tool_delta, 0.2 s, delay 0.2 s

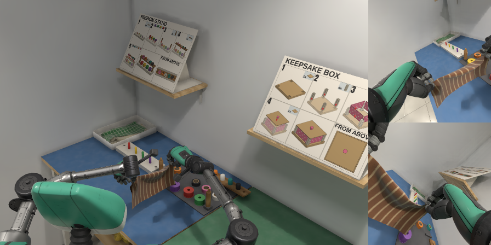R -42 951 1423, -29 76 58, -52 -63 57, 0, tips 15 44 123, 21 56 126, 3 54 124, -13 50 122, -28 52 109. L -194 944 1291, 14 94 30, 59 16 -79, 0, tips 17 -43 122, 21 -57 125, 4 -54 124, -13 -51 122, -27 -53 109. Base. Camera 1165, 0 47 88, 100 -1 0

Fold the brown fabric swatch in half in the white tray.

R498506493496498500500t502513495i499488495m501497499r500500500l500500500 L503499491502502501500t500488495i500510496m500504498r500500500l500500500 B500500500
